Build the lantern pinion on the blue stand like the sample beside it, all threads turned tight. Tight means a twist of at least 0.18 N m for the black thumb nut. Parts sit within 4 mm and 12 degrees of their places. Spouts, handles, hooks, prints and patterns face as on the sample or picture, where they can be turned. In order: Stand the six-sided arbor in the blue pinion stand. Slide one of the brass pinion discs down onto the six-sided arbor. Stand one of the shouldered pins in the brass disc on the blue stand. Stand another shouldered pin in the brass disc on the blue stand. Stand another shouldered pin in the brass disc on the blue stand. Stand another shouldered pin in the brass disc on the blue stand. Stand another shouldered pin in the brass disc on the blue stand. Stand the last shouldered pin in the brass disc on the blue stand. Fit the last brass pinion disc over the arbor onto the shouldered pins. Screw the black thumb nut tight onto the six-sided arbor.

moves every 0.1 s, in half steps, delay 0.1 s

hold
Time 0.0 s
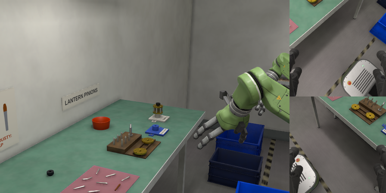C516 R613601577432568471454492588126t518426647i518574647m482574647r482426647e657561518 L562601482483582554595499532126t518574647i518426647m482426647r482574647e642578429

hold
Re500498500 Le494512501
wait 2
R501498498
L501500498
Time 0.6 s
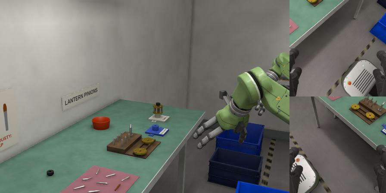C516 R613601577432568471454492588126t518426647i518574647m482574647r482426647e657561518 L562601482483582554595499532126t518574647i518426647m482426647r482574647e641580429

hold
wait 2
B502497500
B506491500
B512482500
B518474500
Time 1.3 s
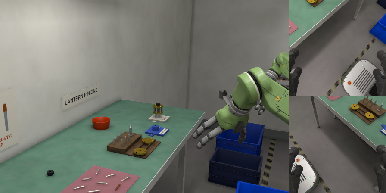C516 R612600581432568472454491588126t518426647i518574647m482574647r482426647e656561522 L561601487483582555595499532126t518574647i518426647m482426647r482574647e640580434

B523466500
B527460501
B531454501
B534449501
B536446500
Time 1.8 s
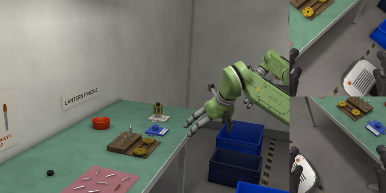C516 R607601607432568471454492588126t518426647i518574647m482574647r482426647e651561548 L556601512483582554595499532126t518574647i518426647m482426647r482574647e635580459

B538443500
B539441500
B540441501
B539442501
B538444500
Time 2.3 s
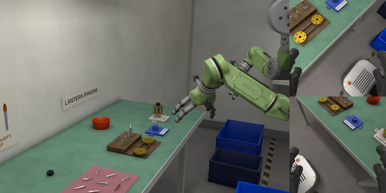C516 R598601647432568471454492588126t518426647i518574647m482574647r482426647e644561584 L548601552482582554595499533126t518574647i518426647m482426647r482574647e628580495

B536446500
B533451500
B529456501
B525463501
B521469500
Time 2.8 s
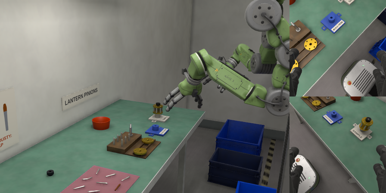C516 R592601675433568470453492588126t518426647i518574647m482574647r482426647e638561613 L542601580482582554594499533126t518574647i518426647m482426647r482574647e622580524

B516477500
B510485500
B504493500
hold
hold
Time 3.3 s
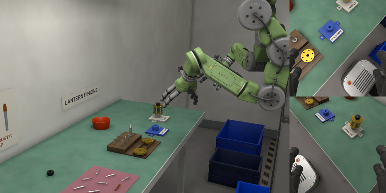C516 R591601681433568471454492588126t518426647i518574647m482574647r482426647e636561622 L541601586482582554594499533126t518574647i518426647m482426647r482574647e620580533

hold
hold
hold
L496502505t500498500i500502500m500502500r500498500
L492504504t500493500i500507500m500507500r500493500
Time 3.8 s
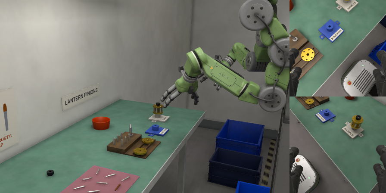C516 R591601681433568471454492588126t518426647i518574647m482574647r482426647e636561622 L540601586482582554594499533126t518573647i518427647m482427647r482573647e620580533

L484508505t500488500i500512500m500512500r500488500
L478510506503498500500t500489500i500511500m500511500r500489500
L471514508t500491500i500511500m500511500r500489500
L464514511503498500500t500494500i500511500m500511500r500489500
L462514514503498500500t500495500i500511500m500511500r500489500
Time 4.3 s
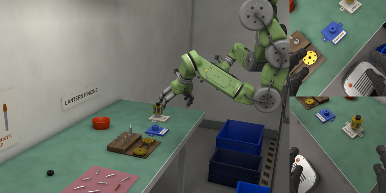C516 R591601680432568471454492588126t518426647i518574647m482574647r482426647e636561622 L533605588482581555594497534097t518558647i518445647m482445647r482555647e614582534

L463514512503498500500t500495500i500511500m500511500r500489500
L463514512503498500500t500494500i500511500m500511500r500489500
L464514511503496500500t500492500i500511500m500511500r500489500
L464514511503496502500t500492500i500512500m500512500r500488500
L464512511t500491500i500512500m500512500r500488500
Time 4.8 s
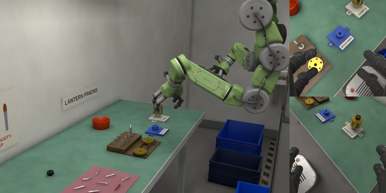C516 R591601681432568471454492588126t518426647i518574647m482574647r482426647e636561622 L524608591481580557593496536073t518549647i518459647m482459647r482541647e606584537

L464512511502498501500t500491500i500512500m500512500r500488500
L463510510503496500500t500491500i500512500m500512500r500488500
L463510510t500490500i500512500m500512500r500488500
L463510510502498501500t500488500i500506500m500506500r500494500
L463512510503498502500t500488500i500506500m500506500r500494500
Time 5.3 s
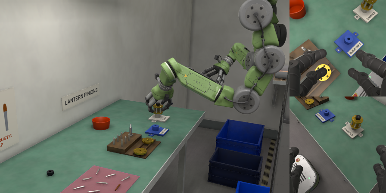C516 R591601681433568471454492588126t518426647i518574647m482574647r482426647e636561622 L514611595480579558593496537042t518534647i518476647m482476647r482524647e597584539

L463510510502496501500t500487500
L463508510500496503500t500495498i500510497m500510497r500490497
L463508510500496503500t500498500i500501500m500501500r500499500
L462508507t500498500
L462506507500496503500
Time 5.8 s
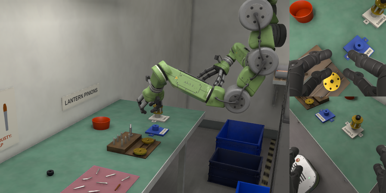C516 R591601681433568471454492588126t518426647i518574647m482574647r482426647e636561622 L504614597478578558592496540027t518524647i518481646m482481646r482519646e589584541

L461506508502496504500
L461506508
L462506507500496503500
L464506505500496503500
L464506505500496503500
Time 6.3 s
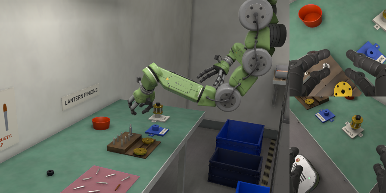C516 R591601681433568471454492588126t518426647i518574647m482574647r482426647e636561622 L492616600474577558590498543026t518521647i518479647m482479647r482521647e582584543

L462506504500496503500
L468514503
L476524502500498503500
L487536500
L494540501
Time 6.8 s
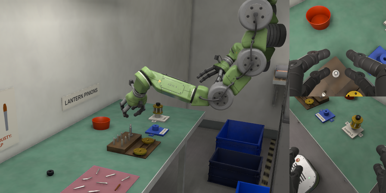C516 R591601681433568471454492588126t518426647i518574647m482574647r482426647e636561622 L485623601472577558590499544026t518521647i518479647m482479647r482521647e576583545

L500534500
L501520498
L501510498
hold
hold
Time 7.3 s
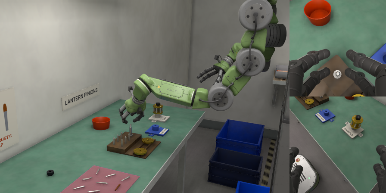C516 R591601680433568471454492588126t518426647i518574647m482574647r482426647e636561622 L484627600472577558590499544026t518521647i518479647m482479647r482521647e576584545

L503498500499500502500
hold
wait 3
L501498498
L502496497
hold
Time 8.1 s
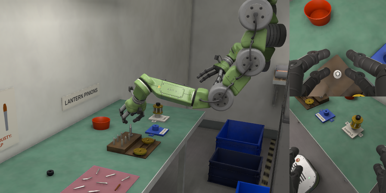C516 R591601681433568471454492588126t518426647i518574647m482574647r482426647e636561622 L485627600472577557590500544026t518521647i518479647m482479647r482521647e577584545

hold
hold
L503508500500492500500
L504518498500486500500
L505532496
L504540498
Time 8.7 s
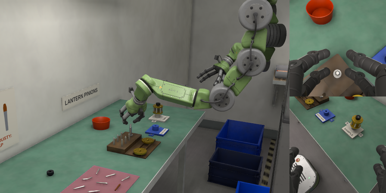C516 R591601681433568471454492588126t518426647i518574647m482574647r482426647e636561622 L485630600468577555587500550026t518521647i518479647m482479647r482521647e579585544

L503536500
L503524500
L501510498
L501502498
hold
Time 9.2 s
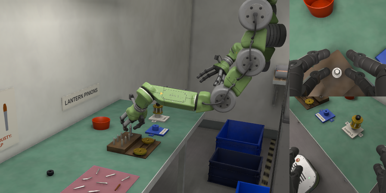C516 R591601681433568471454492588126t518426647i518574647m482574647r482426647e636561622 L485636600468577555587500550026t518521647i518479647m482479647r482521647e579585544

Lt500497500i500503500m500503500r500497500
Lt500491500i500509500m500509500r500491500
Lt500498499i500503499m500503499r500497499
Lt500495498i500508497m500508497r500492497
Lt500497500i500504500m500504500r500496500
Lt500497501
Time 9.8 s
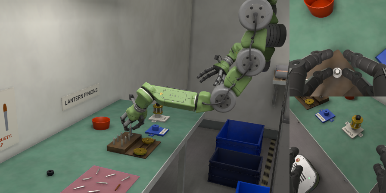C516 R591601681433568471454492588126t518426647i518574647m482574647r482426647e636561622 L485636600468577555587500550013t518515645i518486645m482486645r482514645e579585544

Lt500498501i500502501m500502501r500498501
Li500501500m500501500r500499500
Lt500496498i500506497m500506497r500494497
Lt500494497i500509496m500510496r500490496
Lr500491496
Lt500496499i500506498r500491497
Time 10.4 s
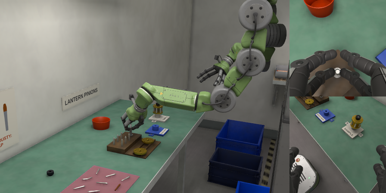C516 R591601681433568471454492588126t518426647i518574647m482574647r482426647e636561622 L485637600468577555587500550000t518508644i518494644m482489646r482511646e579585544

Li500503499
Lt500501501i500498501m500504499r500496499
hold
hold
L501496498t500498499i500504499m500509497r500491497
